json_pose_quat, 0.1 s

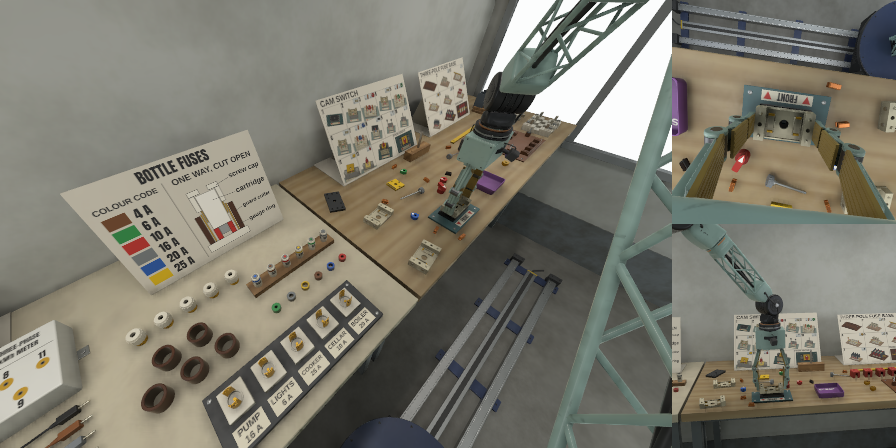R 788 71 58, 0 0 -100, -89 45 0, 99. Base. Camera 55 238 602, 65 24 -72, 35 -94 0
{"arm": {"position": [0.788, 0.071, 0.058], "rotation": [0.001, -0.523, 0.852, 0.001], "gripper": 0.099}, "base": [0.000, 0.000, 0.000]}

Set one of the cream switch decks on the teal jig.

{"arm": {"position": [0.788, 0.071, 0.056], "rotation": [0.000, -0.523, 0.852, 0.001], "gripper": 0.094}}
